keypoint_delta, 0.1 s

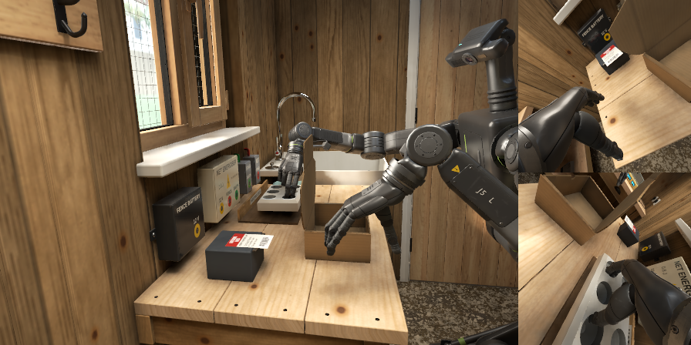R 97 337 1193, -17 98 4, -25 0 -97, 78, tips 15 0 125, 24 93 126, 7 94 125, -10 40 62, -21 40 55. L 184 291 631, 0 100 0, 97 0 -25, 96, tips 15 12 123, 21 -106 124, 4 -106 125, -13 -107 122, -28 -104 102. Base. Camera 1209, -1 21 98, 100 5 0

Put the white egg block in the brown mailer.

R558494512496500485504500513t500515501i500492501m500492500r500500498l500500498 L501500501499499499499499499
